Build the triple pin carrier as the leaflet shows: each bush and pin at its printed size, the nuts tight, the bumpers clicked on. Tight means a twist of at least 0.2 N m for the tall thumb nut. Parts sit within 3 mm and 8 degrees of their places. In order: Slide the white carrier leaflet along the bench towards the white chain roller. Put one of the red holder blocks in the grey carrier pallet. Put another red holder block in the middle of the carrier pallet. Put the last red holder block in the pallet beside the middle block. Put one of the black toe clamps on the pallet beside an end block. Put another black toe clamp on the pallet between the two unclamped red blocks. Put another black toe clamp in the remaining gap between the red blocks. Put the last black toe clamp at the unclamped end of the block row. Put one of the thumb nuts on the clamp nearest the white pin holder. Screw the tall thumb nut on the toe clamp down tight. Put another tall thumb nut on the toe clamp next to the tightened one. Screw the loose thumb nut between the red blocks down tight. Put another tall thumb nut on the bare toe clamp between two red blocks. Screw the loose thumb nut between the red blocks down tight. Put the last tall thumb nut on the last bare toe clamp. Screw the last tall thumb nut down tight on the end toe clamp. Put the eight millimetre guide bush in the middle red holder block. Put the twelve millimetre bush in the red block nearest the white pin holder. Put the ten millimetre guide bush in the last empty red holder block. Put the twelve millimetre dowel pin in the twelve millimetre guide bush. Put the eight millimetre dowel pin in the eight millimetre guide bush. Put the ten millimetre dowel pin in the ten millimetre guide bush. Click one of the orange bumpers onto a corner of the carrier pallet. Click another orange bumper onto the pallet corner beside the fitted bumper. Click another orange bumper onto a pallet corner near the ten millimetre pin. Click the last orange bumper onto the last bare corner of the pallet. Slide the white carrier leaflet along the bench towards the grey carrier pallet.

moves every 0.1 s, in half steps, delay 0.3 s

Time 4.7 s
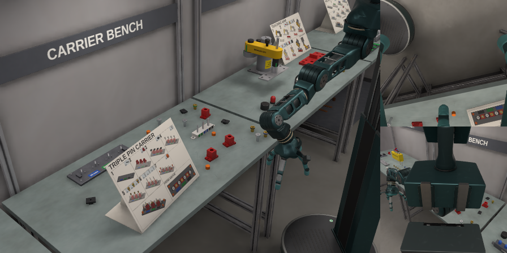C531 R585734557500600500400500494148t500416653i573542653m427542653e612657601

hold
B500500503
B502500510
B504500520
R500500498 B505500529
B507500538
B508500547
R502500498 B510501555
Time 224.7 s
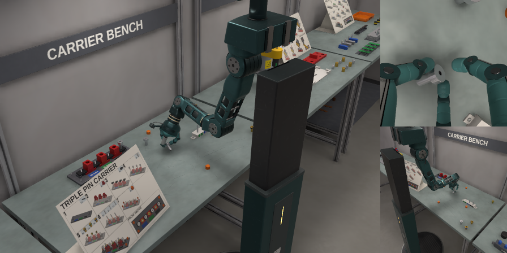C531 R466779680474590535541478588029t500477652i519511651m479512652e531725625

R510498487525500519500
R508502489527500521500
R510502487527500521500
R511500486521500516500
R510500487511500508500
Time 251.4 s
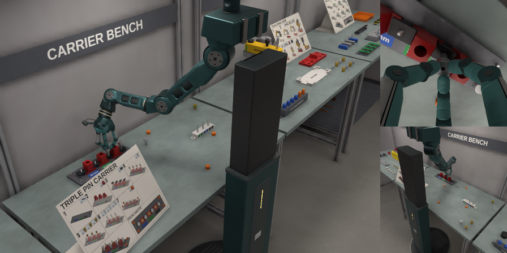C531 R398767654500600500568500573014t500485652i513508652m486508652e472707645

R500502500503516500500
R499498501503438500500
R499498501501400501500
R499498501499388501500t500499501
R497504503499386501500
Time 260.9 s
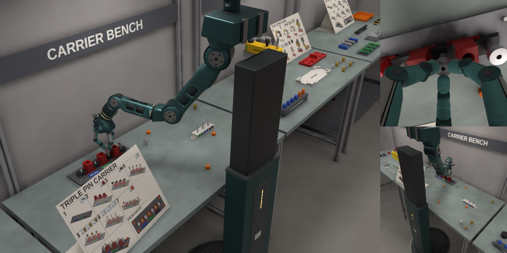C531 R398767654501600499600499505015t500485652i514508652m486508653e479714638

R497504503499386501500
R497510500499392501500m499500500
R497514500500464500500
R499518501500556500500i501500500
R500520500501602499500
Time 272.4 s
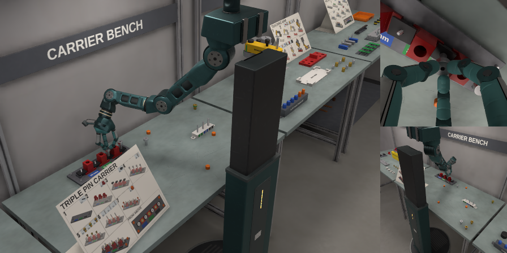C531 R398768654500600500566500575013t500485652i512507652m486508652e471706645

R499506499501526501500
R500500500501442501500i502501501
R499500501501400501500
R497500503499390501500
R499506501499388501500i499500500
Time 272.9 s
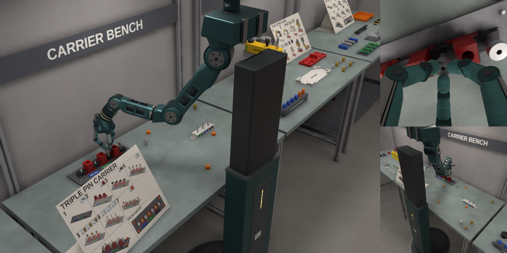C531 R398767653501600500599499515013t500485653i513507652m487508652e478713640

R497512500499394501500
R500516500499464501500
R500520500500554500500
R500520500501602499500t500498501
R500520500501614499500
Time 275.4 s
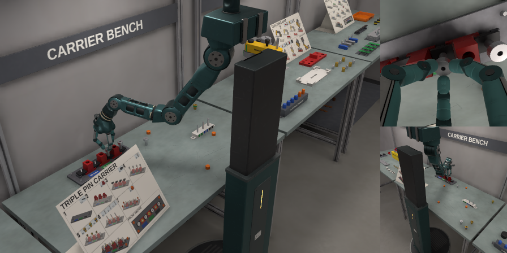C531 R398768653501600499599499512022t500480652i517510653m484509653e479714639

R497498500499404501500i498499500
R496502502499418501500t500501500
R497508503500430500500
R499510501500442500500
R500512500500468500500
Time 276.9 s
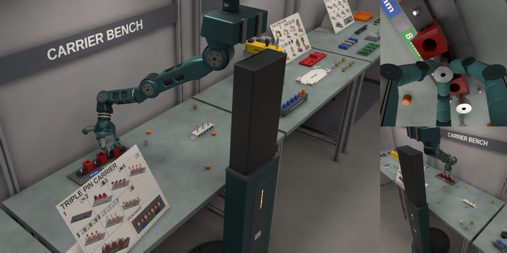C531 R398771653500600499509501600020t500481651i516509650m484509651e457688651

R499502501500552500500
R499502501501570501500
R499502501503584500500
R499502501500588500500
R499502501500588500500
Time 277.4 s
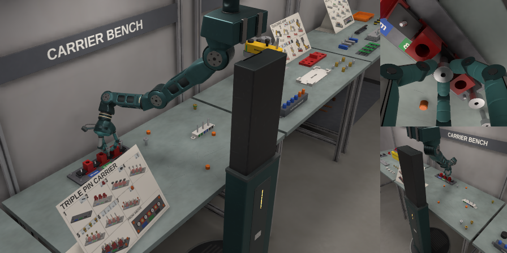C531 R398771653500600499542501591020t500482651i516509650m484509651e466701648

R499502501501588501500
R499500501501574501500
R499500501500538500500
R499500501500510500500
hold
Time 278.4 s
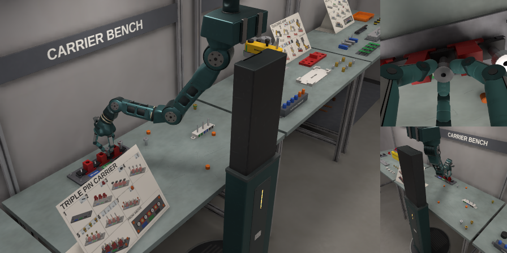C531 R398771653500600499599500514020t500482651i516509650m484509651e479714639

hold
hold
R499500501500500500500t500517491i479489487m521487486
Rt500507497i491495496m510494496
Rt500499500i500500501m500500501
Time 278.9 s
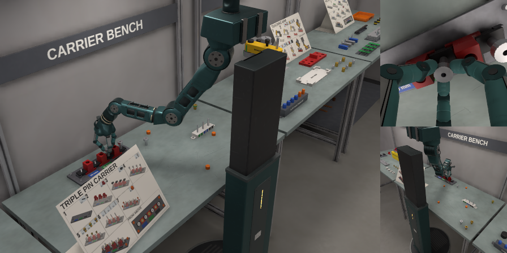C531 R398771653500600499600500495020t500482651i516509650m484509651e480714637

Rt500499500i501500500m499500500
Rt500499500
Rm500500499
R500502500500496500500
R500500500500466500500
R500496500501426499500m502499499
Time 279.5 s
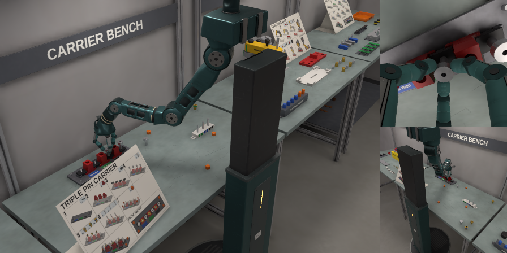C531 R398771654500600500600500494024t500480651i517510651m482511652e480714637

R500494500500404500500
R499496501497398500500i500500499
R499500501499398499500t500501499
R500500500500400500500
R500500500499416501500m502499499
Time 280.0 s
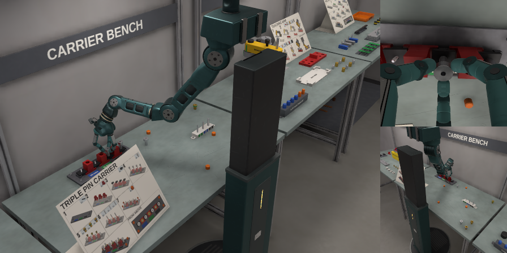C531 R398771654500600500587500549025t500479651i518510651m482510651e477712641

R500500500497438500500
R500502503499448499500i500500501
R500502503500450500500t500498501i502501502m501500500
R500502500500468500500t500506498i493496497m509495496
R500504500500488500500t500513494i484491491m517490491
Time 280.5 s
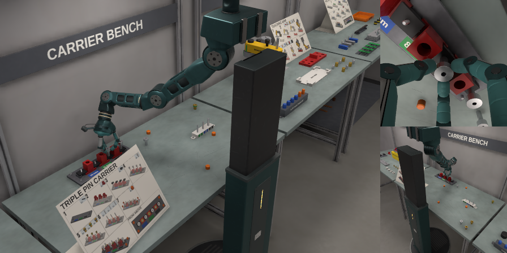C531 R398771654500600500524500597025t500479651i518510650m482511651e462695649

R500502500t500509497i490494495m511494495
Rt500509497i491495496m512493495
R500502500501516499500t500511495i488493494m515491492
R500502500501534499500t500513494i486492492m517490491
R500500500500544500500t500515492i484490490m519488488
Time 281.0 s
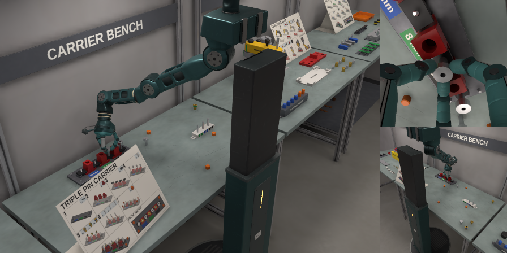C531 R398771654500600500509500600021t500480651i516509650m483510650e457688651

R500500500499548501500t500517491i481489488m522487486
R500502500500562500500t500518490i480488487m523486485
R500502500500578500500i479488487m523486485
R500500500500586500500t500518490m523486484
R500500500500588500500m524486485
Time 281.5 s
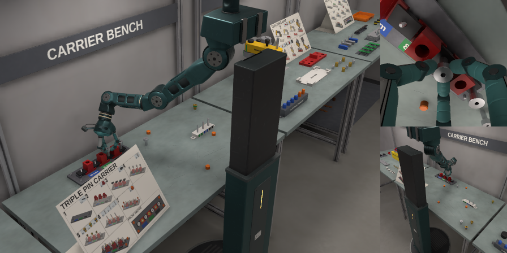C531 R398771654500600500544500590020t500481650i515509650m484509650e465700648

R500500500501588501500
R500500500501584501500
R499500499500554500500
R497500500500520500500
hold
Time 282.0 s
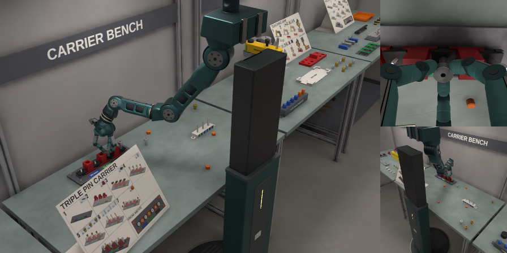C531 R398771654500600500596500530020t500481650i515509650m484509650e477712641

hold
R500500500500520500500m523485484
R500500500500538500500
R497500500500528500500
hold
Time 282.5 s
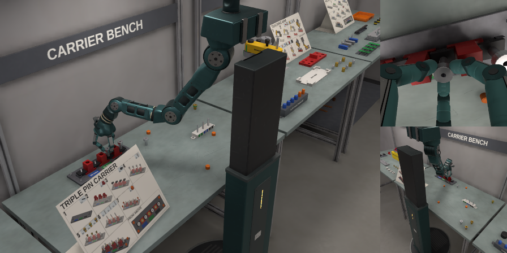C531 R398771654500600499600500507020t500481650i515509650m484509650e480714638

hold
Rt500514493i484490491m518488489
Rt500505498i494497497m507496497
R500500500500492500500t500499500i501500500m499500500
R500496500501456499500
R500494500501420499500
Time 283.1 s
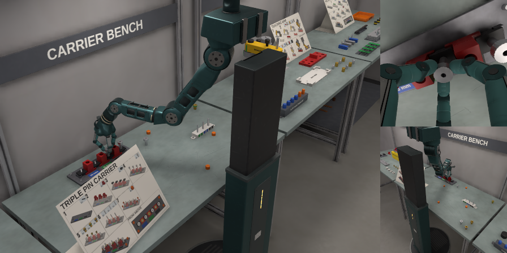C531 R398771654500600499600500494020t500482650i516509650m484509650e480714637

R499496501500402500500
R499498501499398501500
R500498500497398500500t500502499i498499499m502499499
R500498500497402500500m503498499
R500500500497422500500
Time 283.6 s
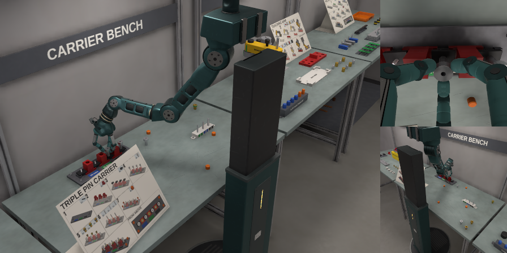C531 R398771654501600501590499544025t500479650i517510650m481511651e477712641

R500502500499440499500t500502499m504498499
R501502501500448500500
R501502501500454500500t500499501i500500501m503498499
R501504501500472497500t500506498i491495496m511493495
R500506500500490497500t500514494i482489490m520489489
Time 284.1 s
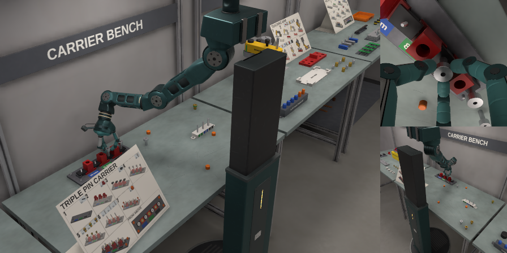C531 R398771653500600500531500595024t500480650i517510650m481511651e464698648

R500504500500498500500t500513494i484490491m517490490
R500502500500502500500t500514493i483490490m519489489
R500504500500520500500t500516492i481489488m521487487
R500504500500538500500t500518491i478487486m524486485
R500502500500544500500
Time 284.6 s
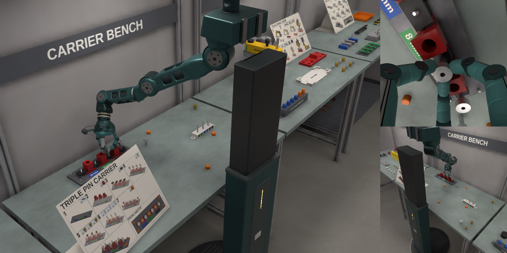C531 R398771654500600500509500600021t500481650i515509650m483510650e456687651

R500502500500550500500
R500504500500566500500m523486485
R500502500500582500500
R500502500500588500500
R500502500500588500500
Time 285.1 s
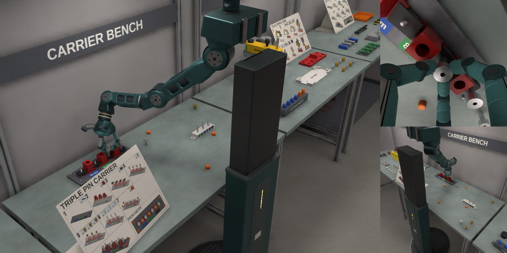C531 R398771654500600500540500592020t500481650i515509649m484509650e465700648

R500502500500588500500
R499502499501582501500
R499502499501548501500
R499502499501516501500
hold
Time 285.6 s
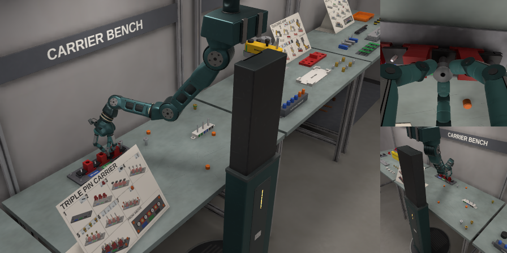C531 R398771654501600499594500535020t500481650i515509649m484510650e477712641

hold
R497502500500522500500
R497502500500540500500
R499502499500528500500i479486486m523486486
Ri479486486m523486486
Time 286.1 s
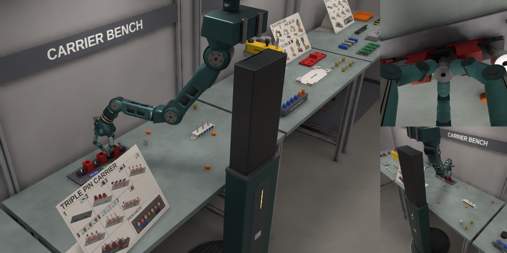C531 R398771654500600500599500514020t500481650i515509650m484509650e479714639

R497502500i479486486m523486486
Ri479486485m523486485
Rt500513493i483489490m518489490
Rt500505498i494496497m506496497
R497502500500494500500t500499500i501500500m499500500
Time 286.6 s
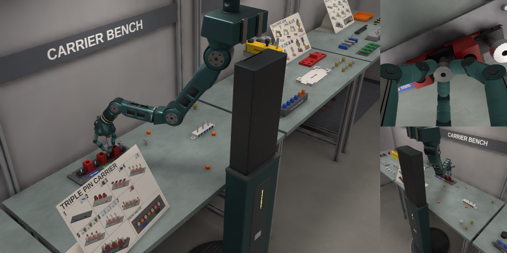C531 R398771654500600500600500495020t500482650i515509650m483510650e480714637

R500498500500458500500
R500496500501420499500
R499496501500402500500
R499496501497400500500
R500498500499400501500t500502499i498499499m502499499
R500498500500402500500i498499499
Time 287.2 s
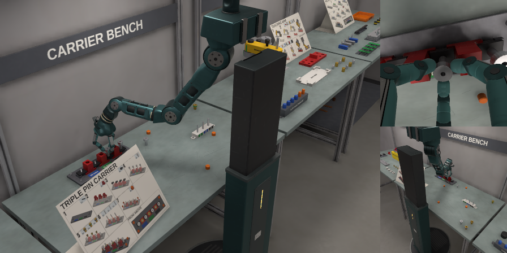C531 R398771654500600500597499526024t500479651i517510650m482511651e478713639

R500500500500420500500t500502499i497498499m502499499
R499500501497440500500t500503499m502499499
R499502501499448499500
R500502500500454500500t500499501i500500501m501499500
R500504500500472500500t500505498i493496497m509495496
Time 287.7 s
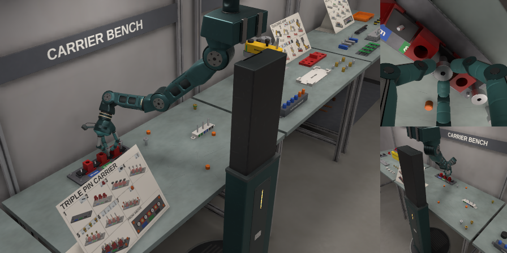C531 R398771653500600500536500593024t500480650i517510650m482510651e464698648

R500506500500490500500t500512495i484491491m518490491
Rt500517492i479488487m522487487
R500502500500504500500t500517491i479488486m523486485
R500502500500520500500t500518491i478487486m524486485
R500502500500536500500
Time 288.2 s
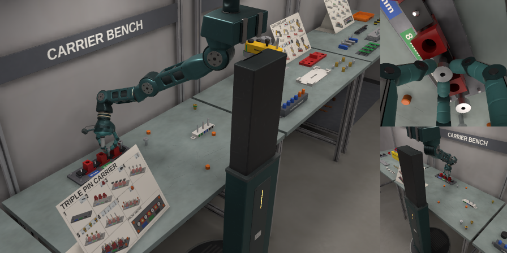C531 R398771654500600500509500600021t500480650i515509650m483510650e456686651

R500502500500544500500t500517491
R500502500500550500500
R500502500500566500500
R500502500501582499500
R500502500500588500500
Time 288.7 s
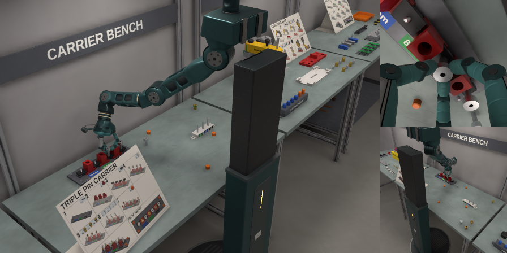C531 R398771654500600500531500595020t500481650i515509650m483510650e463697649

R500502500500590500500
R500502500501590501500
R499502499501580501500
R499502499501548501500
hold
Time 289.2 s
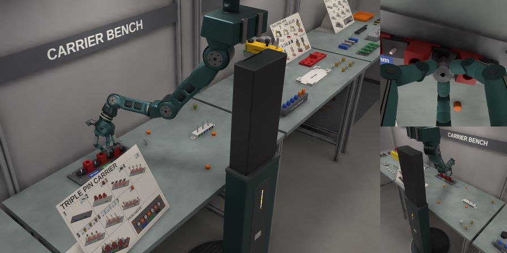C531 R398771654501600499587500550020t500481650i515509650m483510650e475710642

R497502500500502500500
hold
hold
R499502499500522500500
R499502499500540500500
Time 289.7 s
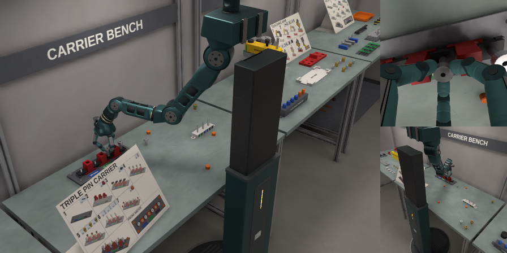C531 R398771654500600500599500514020t500482650i515509650m484510650e479714639

R497502500500528500500
hold
hold
Rt500513494i483490490m518489490
Rt500504498i494496497m506496497
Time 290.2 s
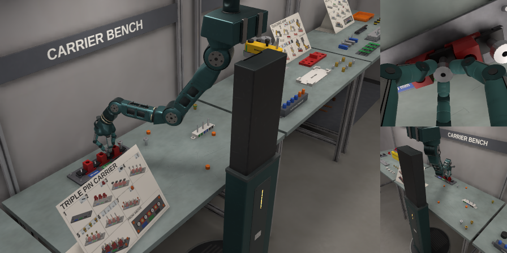C531 R398771654500600499600500495020t500482650i515509650m484510650e480714637

R499500499500494500500t500499500i501500500m499500500
R499498499500458500500
R500496500500418500500
R499496501500402500500m501499500
R499496501500400500500t500502499i498499499
R499496501499400501500i497498499m502499499
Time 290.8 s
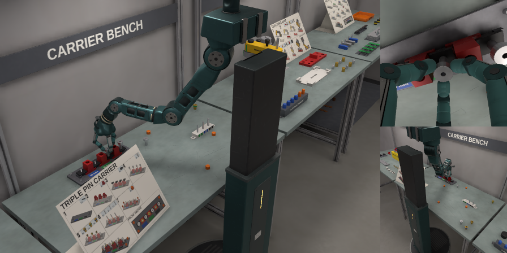C531 R398771653500600500600500508024t500480650i517510650m482510651e479714638

R500498500499402501500
R500500500499420501500t500502499m503499499
R500502500500440500500t500503499i497498499
R499502501500448500500
R500504500500454500500t500498501i499500500m501499500
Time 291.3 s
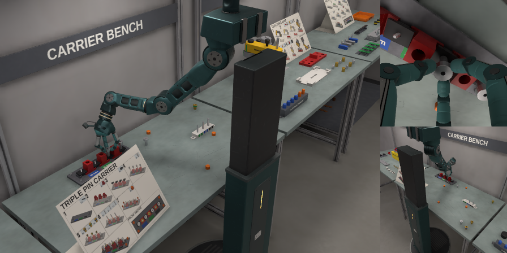C531 R398770654500600500552500585024t500480650i517510650m482510651e469704646

R500504500500472500500t500503499i494496497m508496497
R500506500t500509497i487492494m514492493
Rt500513494i483490490m518489490
R500502500501504499500t500515493i481489489m520488488
R500504500501520499500t500517492i479488487m523487486
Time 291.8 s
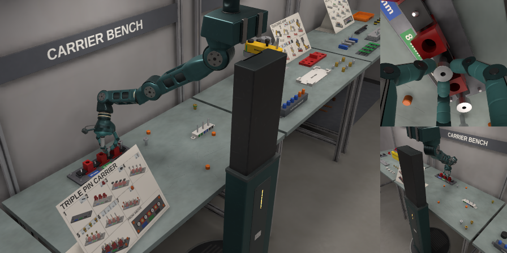C531 R398771654499600500509500600022t500480650i516509650m483510651e457688651

R500504500500536500500t500518491i478487486m524486485
R500502500500544500500
R500502500500550500500
R500504500500566500500m523486485
R500504500500582500500
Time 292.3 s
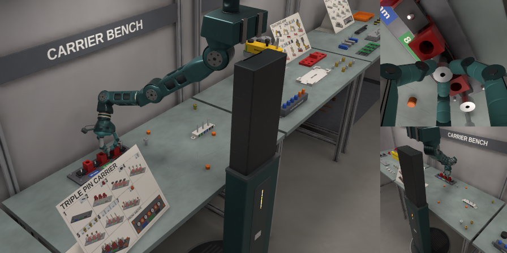C531 R398771654500600500527500596020t500481650i515509650m484509650e463697648

R500502500500588500500
R500502500500590500500
R500504500500590500500
R499502499501580501500
R499502499500548503500
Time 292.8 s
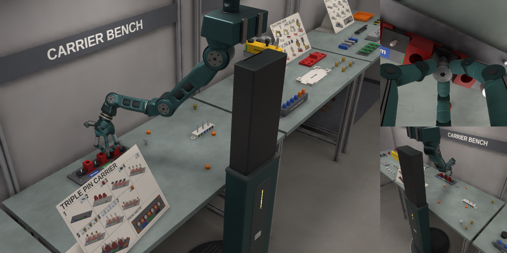C531 R398771654501600500577500564020t500481650i515509650m484509650e473708644

hold
hold
R497502500501504499500
R499502499501522499500
R499502499500538500500
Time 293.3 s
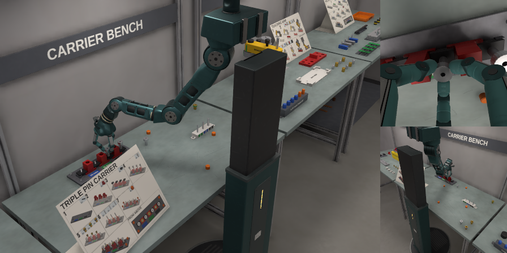C531 R398771654500600499599500514020t500481650i515509650m484509650e479714639

R497502500500528500500
hold
hold
Rt500513493i483490490m518489489
Rt500505498i494496497m506496497
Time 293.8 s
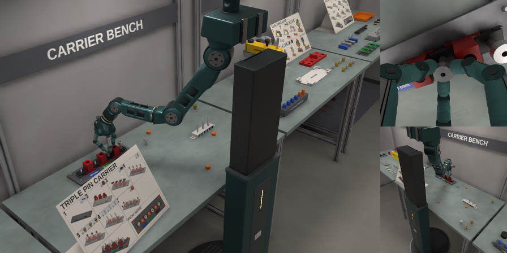C531 R398771654500600500600500496020t500481650i515509650m484509650e480714637

R497502500500494500500t500499500i501500500m499500500
R500498500500460500500
R500496500500422500500
R499496501499402501500
R499498501499400501500
R499498501499400501500t500502499i498499499m502499499
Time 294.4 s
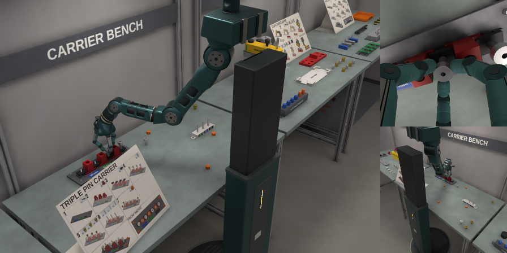C531 R398771654501600500600499508024t500479650i517510650m482510651e479714638

R499498501499404501500i497499499
R499498501500420500500t500503499
R500500500500436500500
R499502501500444500500i497498499m503498499
R501502501500456500500t500501500i496498499m505497499
